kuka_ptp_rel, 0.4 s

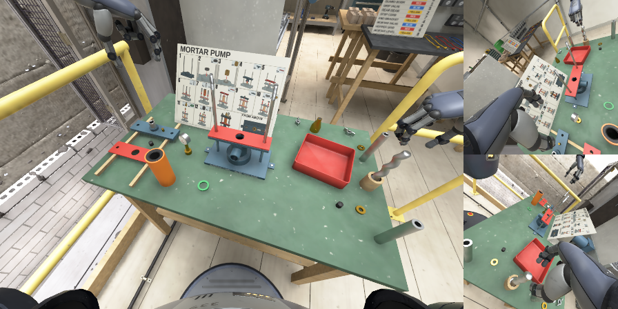R joints 90 88 -71 93 125 -92 -60, 414 -441 967, 0 0 -100, 30 95 0, 40, tips 15 19 124, 23 74 125, 7 74 125, -10 40 66, -21 39 60. L joints 118 50 -91 82 121 -78 -23, 555 218 1096, 1 -1 -100, -51 86 -1, 69, tips 15 -5 125, 24 -88 126, 6 -88 126, -10 -40 66, -21 -39 60. Torso joints 555. Base. Camera 127 0 1262, 64 0 -77, 0 -100 0

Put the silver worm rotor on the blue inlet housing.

R: PTP_REL {A1 -0.06, A2 0.04, A3 -0.05, A4 0.08, A5 0.00, A6 0.12, A7 -0.03}
R: GRIP(39.6)
L: PTP_REL {A1 -2.83, A2 1.04, A3 2.24, A4 -9.77, A5 3.77, A6 -8.85, A7 -17.25}
L: GRIP(68.7)
SET_torso({t1 0.8})
